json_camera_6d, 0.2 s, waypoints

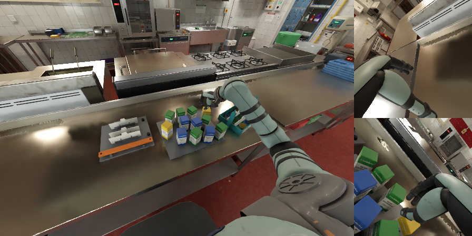R 140 -61 619, -10 63 77, -48 -71 51, 16, tips 13 25 104, 18 54 105, 3 53 105. L -618 88 215, -3 71 71, 88 35 -32, 81, tips 13 10 103, 18 -89 104, 3 -90 105. Base. Head -22 41. Camera 567, 3 -71 -71
{"right": {"position": [0.140, -0.061, 0.619], "rotation": [-0.872, 0.321, -0.370, -0.480, -0.711, 0.515], "gripper": 0.016, "thumb": [0.013, 0.025, 0.104], "index": [0.018, 0.054, 0.105], "middle": [0.003, 0.053, 0.105]}, "left": {"position": [-0.618, 0.088, 0.215], "rotation": [0.473, -0.612, 0.634, 0.881, 0.353, -0.316], "gripper": 0.081, "thumb": [0.013, 0.010, 0.103], "index": [0.018, -0.089, 0.104], "middle": [0.003, -0.090, 0.105]}, "base": [0.000, 0.000, 0.000], "head": [-0.384, 0.716]}

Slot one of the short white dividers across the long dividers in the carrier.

{"right": {"position": [0.089, -0.053, 0.609], "rotation": [-0.877, 0.307, -0.369, -0.469, -0.717, 0.516], "gripper": 0.016, "thumb": [0.013, 0.025, 0.104], "index": [0.018, 0.054, 0.105], "middle": [0.003, 0.053, 0.105]}, "left": {"position": [-0.618, 0.088, 0.215], "rotation": [0.473, -0.613, 0.633, 0.881, 0.353, -0.316], "gripper": 0.081, "thumb": [0.013, 0.010, 0.103], "index": [0.018, -0.089, 0.104], "middle": [0.003, -0.090, 0.105]}, "base": [0.000, 0.000, 0.000], "head": [-0.381, 0.716]}
